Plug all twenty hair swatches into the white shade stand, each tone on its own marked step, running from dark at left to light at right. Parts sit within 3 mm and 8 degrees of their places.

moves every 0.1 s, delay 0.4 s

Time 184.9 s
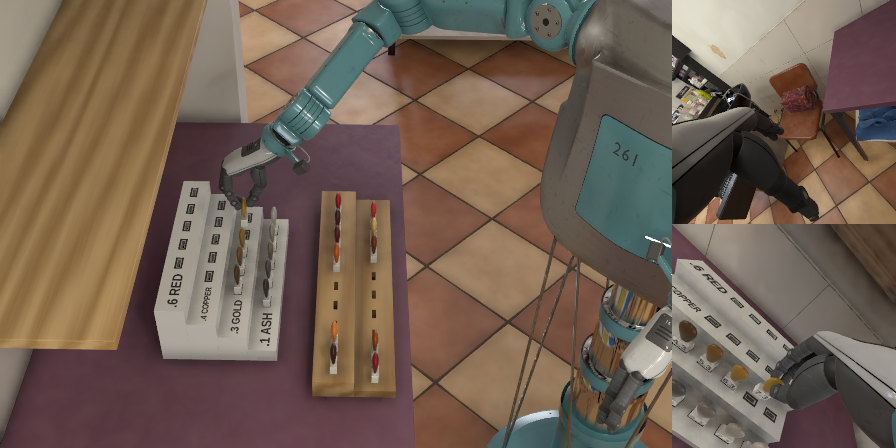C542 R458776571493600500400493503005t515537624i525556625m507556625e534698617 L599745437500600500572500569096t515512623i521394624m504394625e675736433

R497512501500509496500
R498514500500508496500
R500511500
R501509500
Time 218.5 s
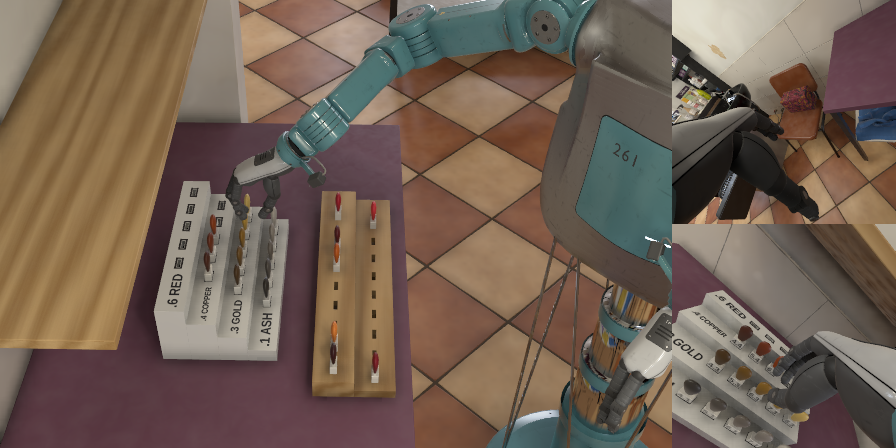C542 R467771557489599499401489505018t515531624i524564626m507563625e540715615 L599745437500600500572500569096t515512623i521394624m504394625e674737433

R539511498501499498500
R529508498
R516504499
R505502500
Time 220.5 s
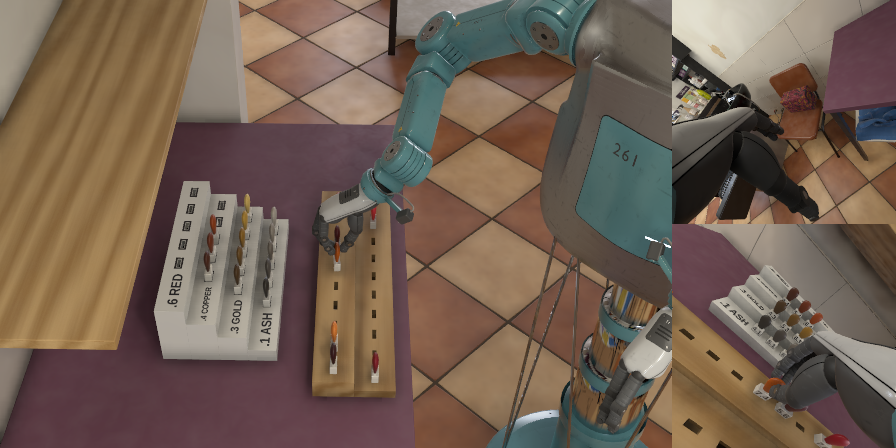C542 R502788554493600500400493502006t515536624i524557625m506558625e553722621 L599745437500600500572500569096t515512623i521394624m504394625e674737433

R458474514
R456477515
R454481515
R454485515500500501500e488485495
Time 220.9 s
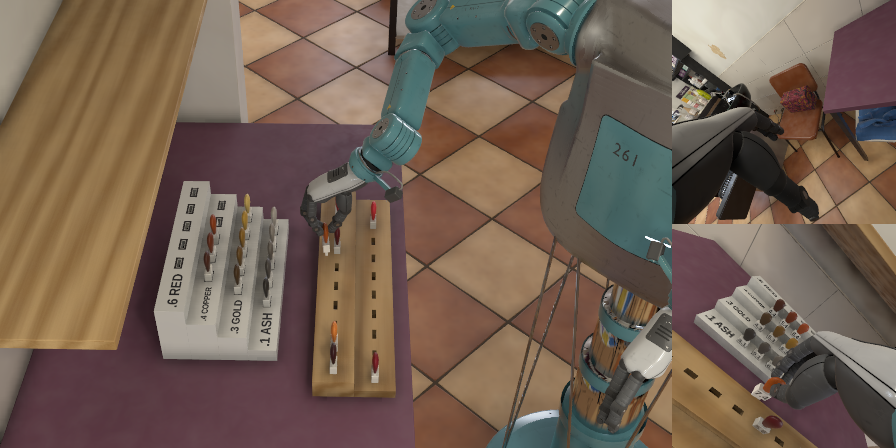C542 R495776557493600500400493502005t515537624i524556625m507558625e547712623 L599745437500600500572500569096t515512623i521394624m504394625e675737433

R452489515
R452493515
R454500513
R458506511
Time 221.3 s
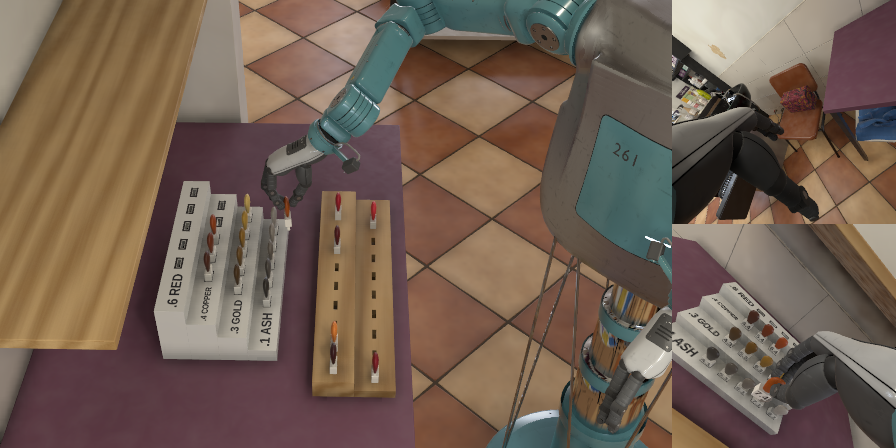C542 R477767563493600500400493502005t515537624i524557625m507558625e541702624 L599745437500600500572500569096t515512623i521394624m504394625e675736433

R466510508500500501500
R476511504
R488508502
hold
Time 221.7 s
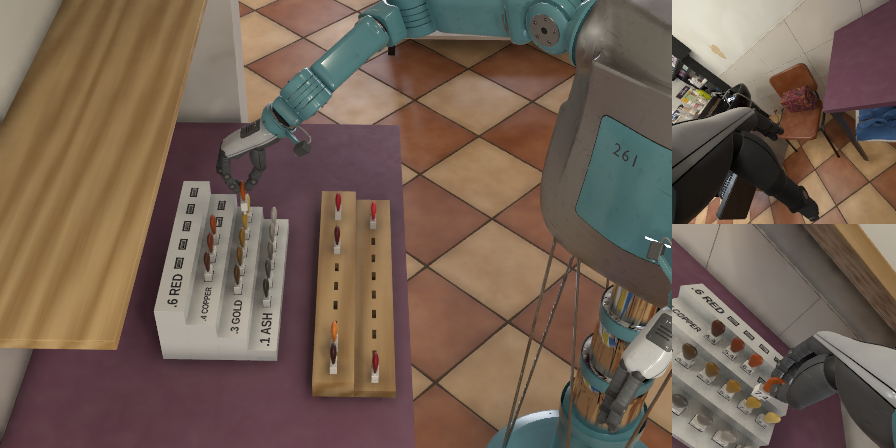C542 R457764569493600500400493502005t515537624i524557625m507558625e537703619 L599745437500600500572500569096t515512623i521394624m504394625e674737433

R500501500
hold
R500502499500502500500
R500507500501507501500
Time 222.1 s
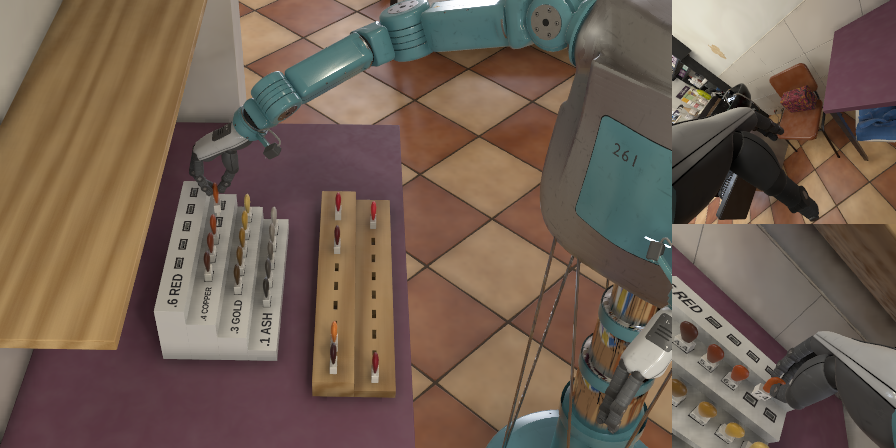C542 R446767572492600500400492502005t515537624i524557625m507558625e534710611 L599745437500600500572500569096t515512623i521394624m504394625e674737433

R501512500501512501500
R501512500501510501500
R500510500
R500509500
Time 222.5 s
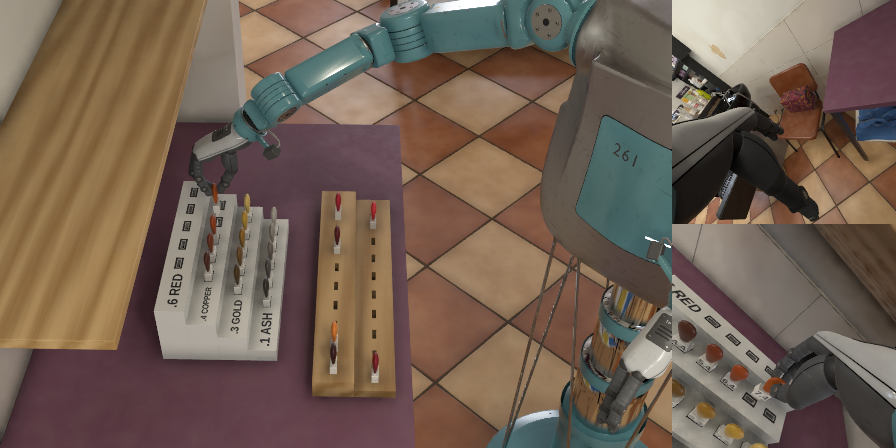C542 R446768572492600500400492503005t515537624i524557625m507558625e534710611 L599745437500600500572500569096t515512623i521394624m504394625e674737433

R500508500
R500505500
hold
hold
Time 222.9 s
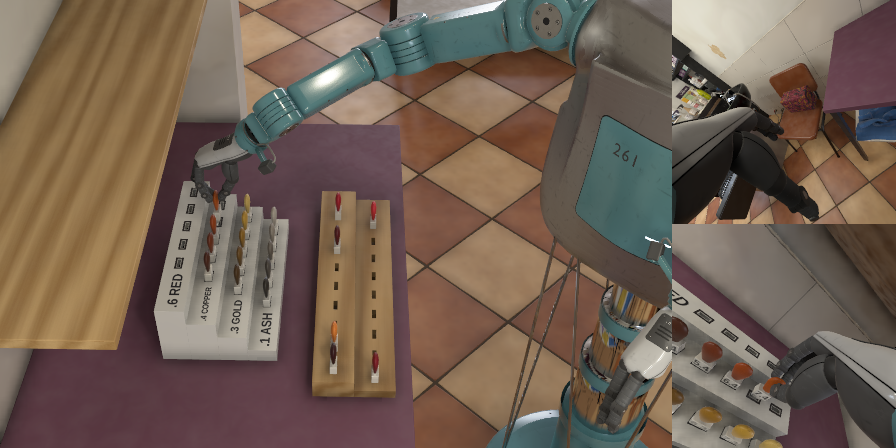C542 R446772572491600503402491515005t515537624i524557625m507558625e535715608 L599745437500600500572500569096t515512623i521394624m504394625e674737433

R501507500500500500500t502518493i497490496m499491496
R502511500500500501500
R503513501t503519493i497489496
R503514501
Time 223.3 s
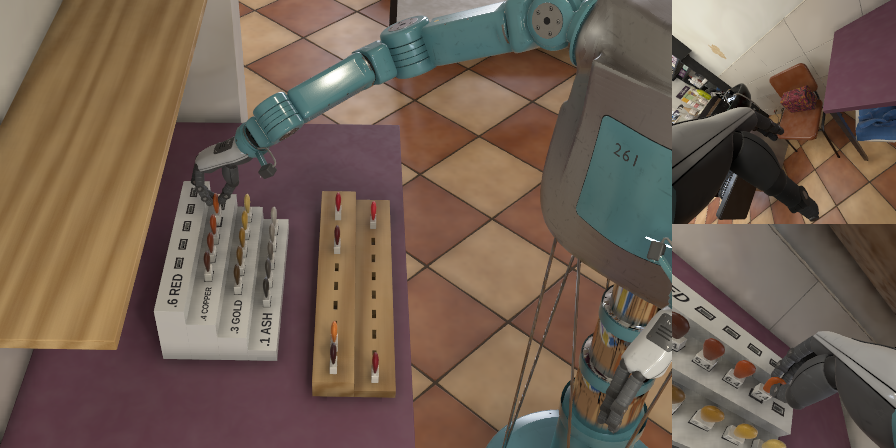C542 R446774572491600503402490515005t515538623i524556625m507558624e535716607 L600745437500600500572500569096t515512623i521394624m504394625e674737433

R501512501
R501510501
hold
hold
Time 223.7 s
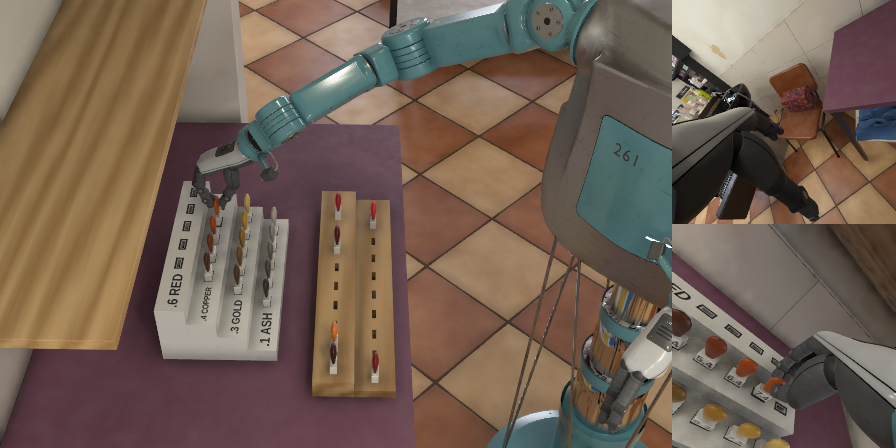C542 R446776572489599502402489515005t515538623i523557625m506558624e535717607 L600745437500600500572500569096t515512623i521394624m504394625e674737433

R501507501t501509497i499494498m500495498
R500504501t500499500i500499500m500499500
R499503500i500501500m500501500
R500500500t500499500i500502500m500502500
R501489499t500499500i500503500m500503500
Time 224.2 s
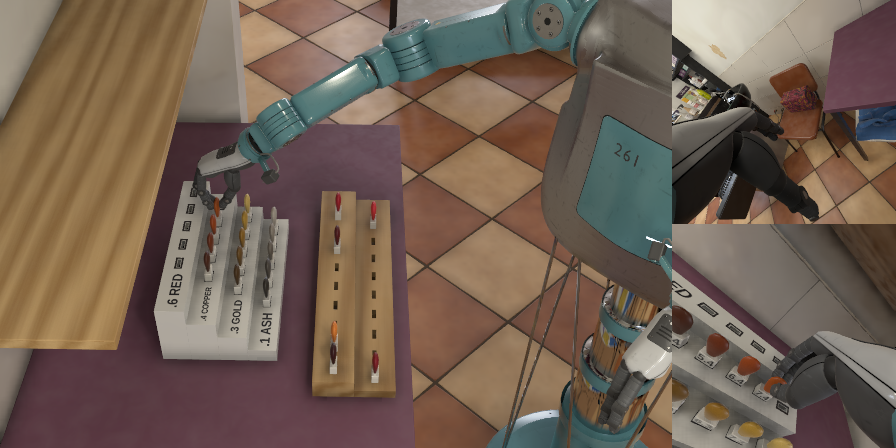C542 R446776572489599502402488515005t515538623i523557625m506558624e536717607 L600745437500600500572500569096t515512623i521394624m504394625e675737433

R503478497t500498500i500503500m500503500
R511474487t500497500i500503500
R521478475500498499500t500497500i500503500
R529486465500497499500t500497500
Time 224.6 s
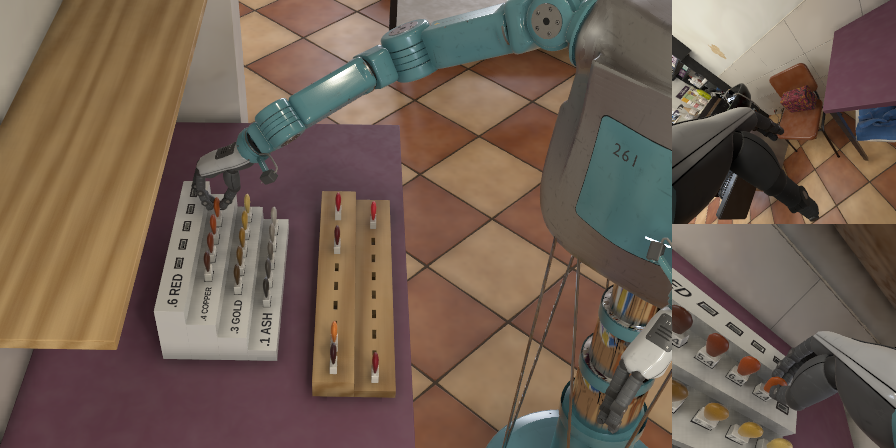C542 R446777572490599503402489515009t515536624i524558625m506560625e535717606 L599745437500600500572500569096t515512623i521394624m504394625e674737433

R534495459500497499500e501505496
R537503456500498499500m500501501
R537507456499498499500t501499501
R537511456499497499500
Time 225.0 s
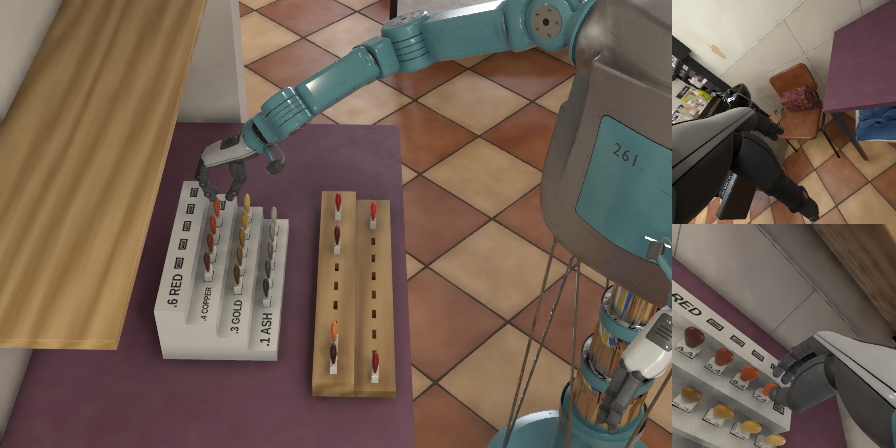C542 R449768568490599503402489515014t515534624i524561625m506562625e535714609 L599745437500600500572500569096t515512623i521394624m504394625e674737433

R536512457500497499500
R536514457500497499500
R536515457499497499500
R536515457499497499500e506521472
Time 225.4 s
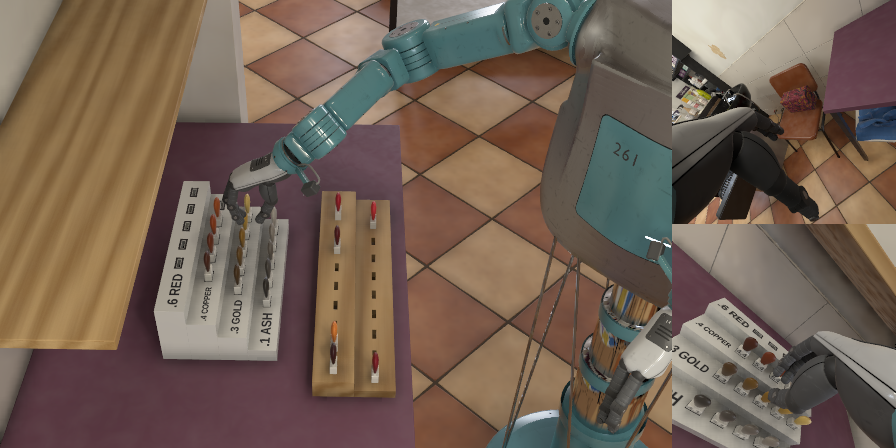C542 R464767551490600502401490511017t514531624i524563625m506563625e536719606 L599745437500600500572500569096t515512623i521394624m504394625e675736433

R536516458500498499500e507519470
R535516459500498499500e509519469
R532516461500498499500e510517470
R527513469500498499500
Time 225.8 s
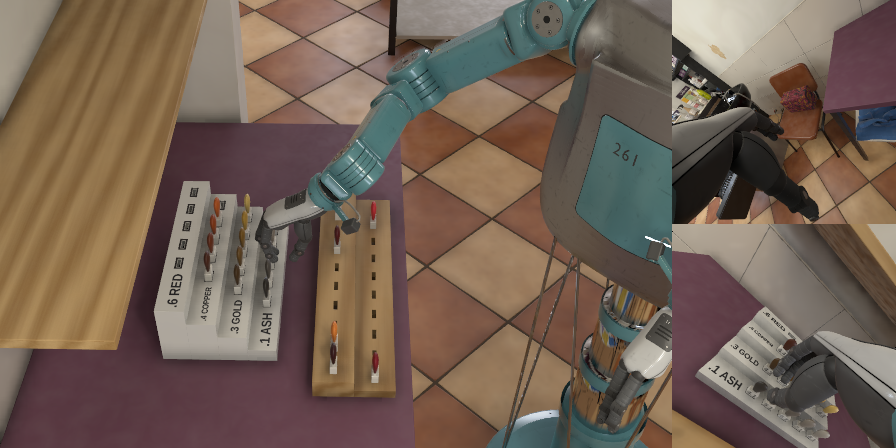C542 R481773530492600501401491506018t515531625i524563625m506563626e539729596 L599745437500600500572500569096t515512623i521394624m504394625e675736433

R520508477
R511505488
R503502495
hold
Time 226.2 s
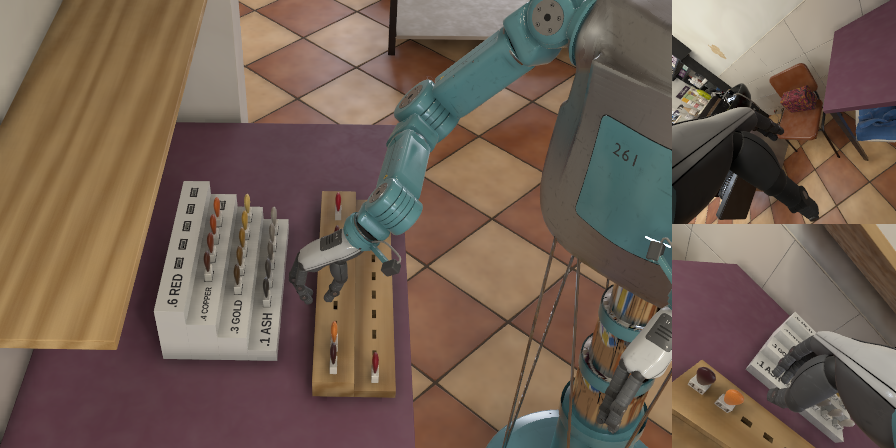C542 R495780513493600501400493503018t515531625i524563625m506563626e542737583 L599745437500600500572500569096t515512623i521394624m504394625e674737433

hold
R500509501
R500517501t500504500i500497500m500496500
R500518500t500506500i500495500m500494500
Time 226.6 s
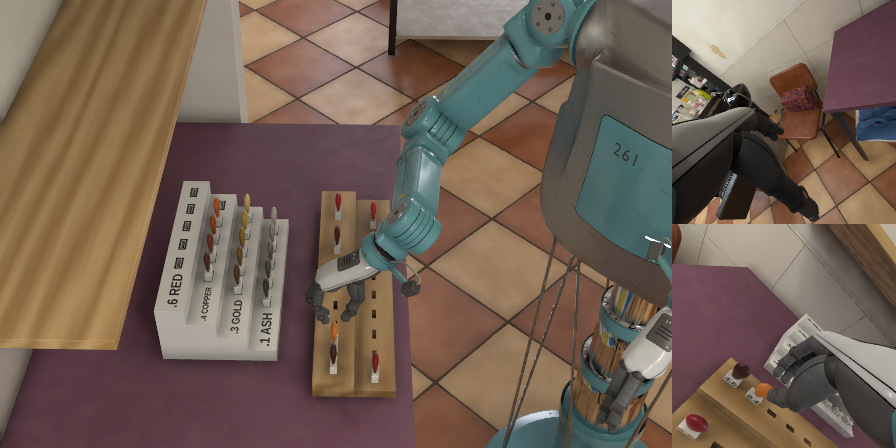C542 R501782506493600501400493503018t515531625i524563625m506563626e545739577 L599745437500600500572500569096t515512623i521394624m504394625e674736433

R500514500t500506500i500495500
R500508500t500506500i500495500m500494500
Ri500495500m500494500
Rt500505498i500498499m500497498
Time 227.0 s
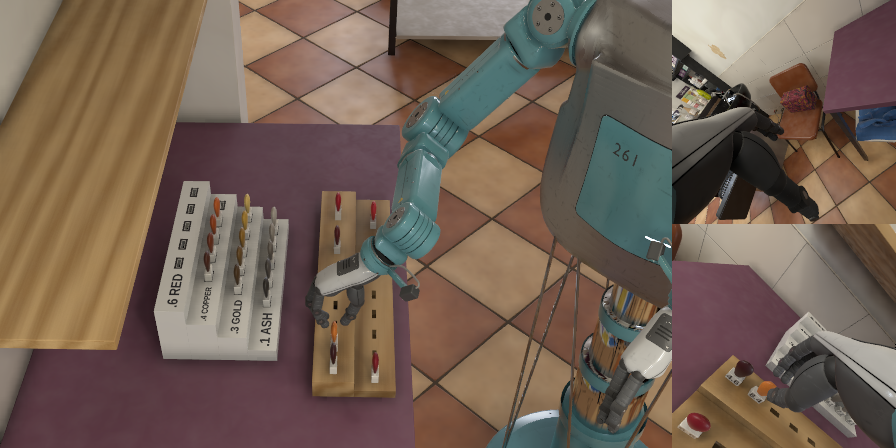C542 R501785506493600500400493502017t515531625i524563625m506563626e545740577 L599745437500600500572500569096t515512623i521394624m504394625e675737433

R500499501t501513495i499495498m499495497
R500490501t502521491i498493496m499492495
R498478503i498491496
R492471513t502520492i498490496m500490495
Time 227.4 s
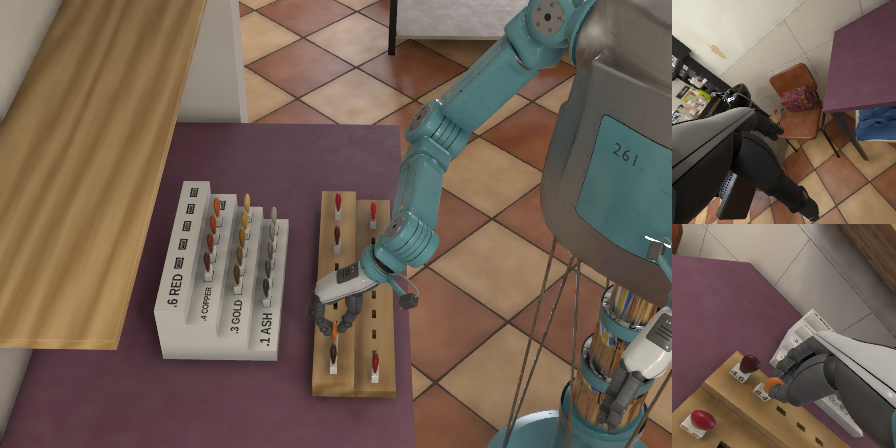C542 R500789506493600500400493503007t515535625i524558626m507557627e546741577 L599745437500600500572500569096t515512623i521394624m504394625e675736433

R485469524
R478471535500500500500e486480532
R474474541e486476538
R472478545e489474541
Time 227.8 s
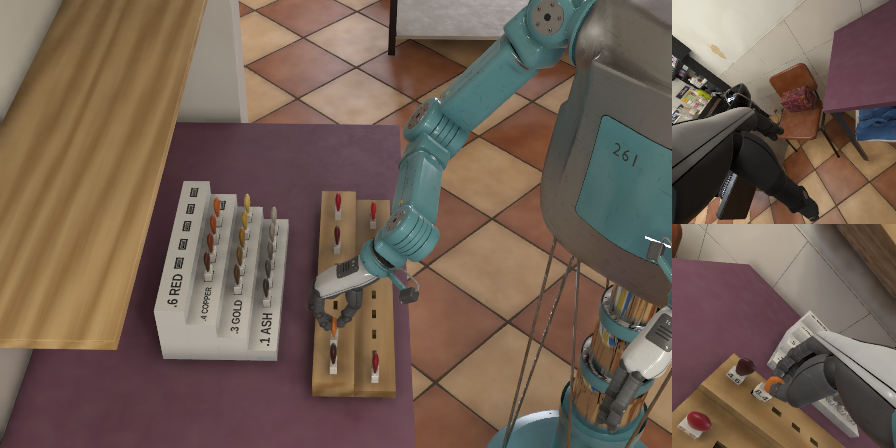C542 R500784507493600500400493502005t516538624i524558625m506557626e545740578 L599745437500600500572500569096t515512623i521394624m504394625e675737433

R472482546
R471484547
R470487548
R469490548
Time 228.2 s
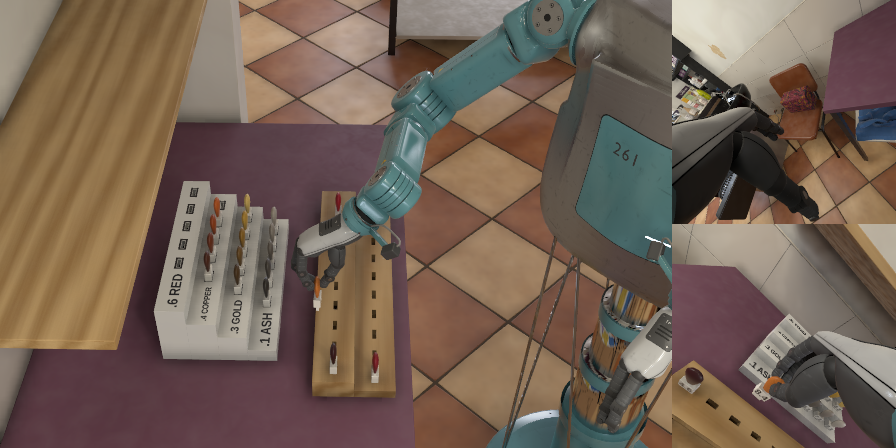C542 R492772520493600500400493502005t516538624i524558625m507557625e540732590 L599745437500600500572500569096t515512623i521394624m504394625e675736433

R469492548
R468493547500500501500e499464527
R467495547
R466498547
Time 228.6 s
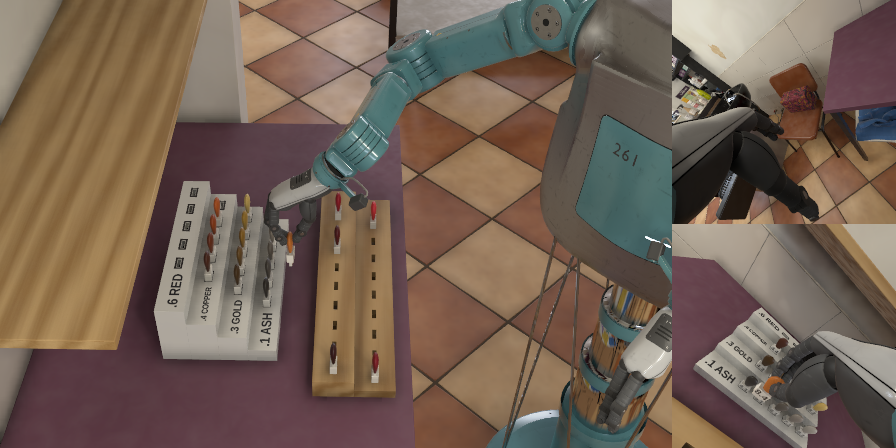C542 R480765540493600500400493502005t516538624i524558625m507557625e538721607 L599745437500600500572500569096t515512623i521394624m504394625e675737433

R466501546
R466505543
R466509539
R471511530
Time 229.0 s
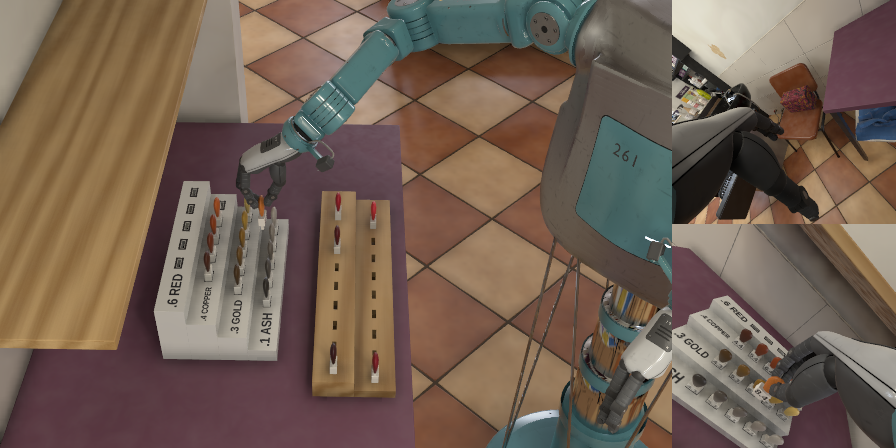C542 R467763560493600500400493502005t516538624i524558625m507557625e538706618 L599745437500600500572500569096t515512623i521394624m504394625e674737433

R478511520
R488508509
hold
hold
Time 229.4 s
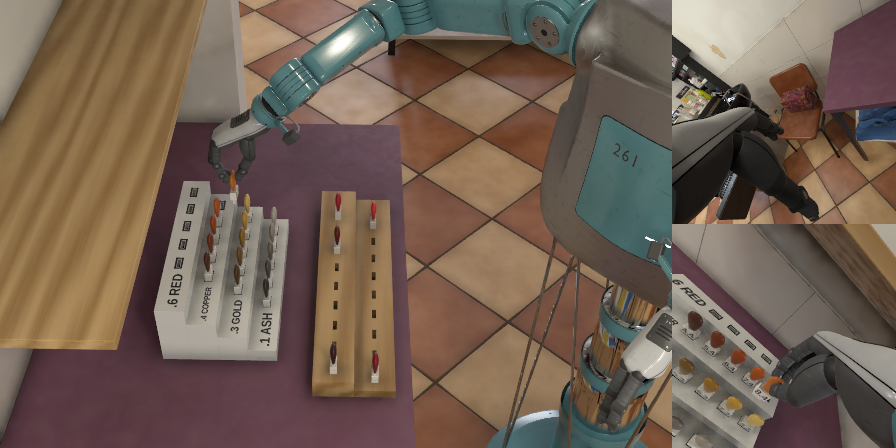C542 R452764578493600500400493502005t516538624i524558625m507557625e538701620 L599745437500600500572500569096t515512623i521394624m504394625e674737433

R501500500
hold
R500501500500500501500
R500508500501498501500
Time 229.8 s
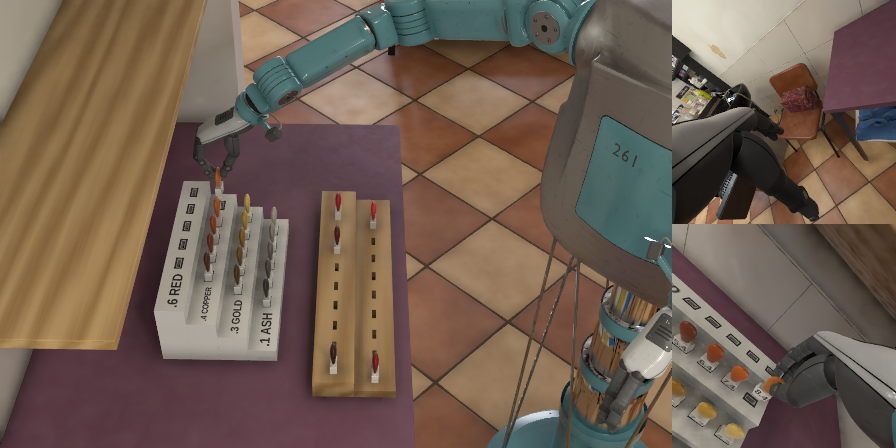C542 R446768584492600500400492502005t516538624i524558625m507557625e537705617 L599745437500600500572500569096t515512623i521394624m504394625e674737433

R500516500501495500500
R500517500
R500513500
R500508500
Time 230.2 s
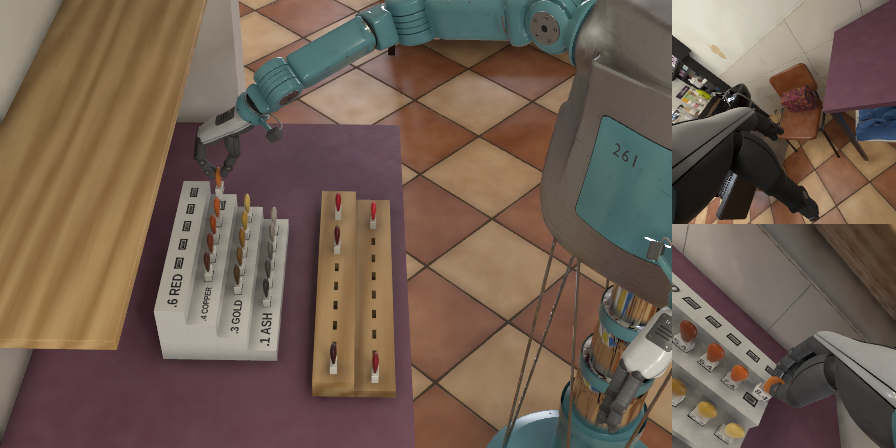C542 R446768584492600500400492502005t516538624i524558625m507557625e537705618 L599745437500600500572500569096t515512623i521394624m504394625e674737433

hold
hold
hold
R501507501500500501500t502521492i497489496m498489494
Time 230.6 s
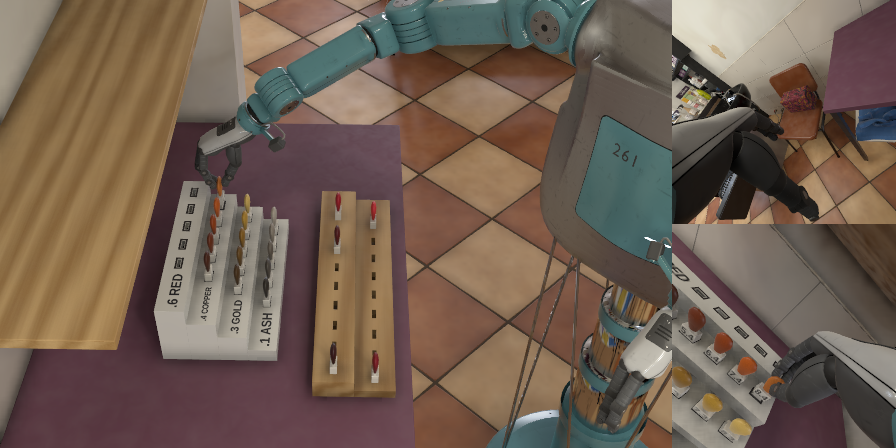C542 R446774584492600500400492498005t516538624i524558625m507557625e537708616 L599745437500600500572500569096t515512623i521394624m504394625e674737433

R502510501
R503513501i498488496
R503515502
R502514502
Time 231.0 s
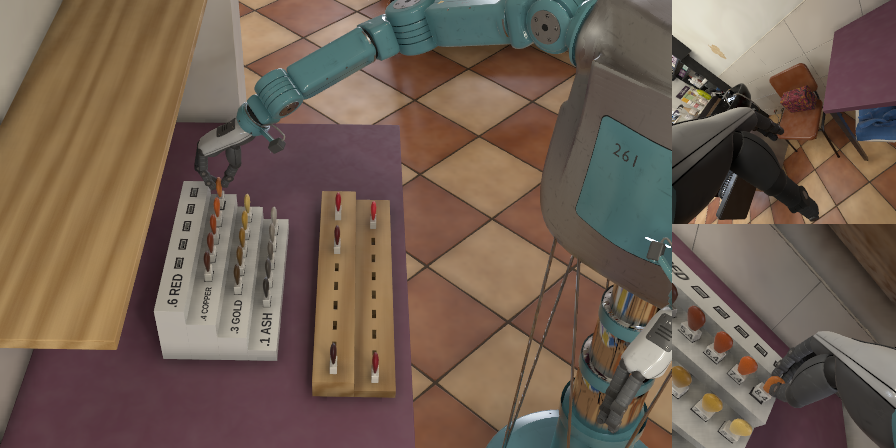C542 R446774584491600500400491498005t516538624i524558625m507557625e537709616 L599745437500600500572500569096t515512623i521394624m504394625e674737433

R501511502500500499500
hold
hold
R501507501t501516494i497491497m500492497
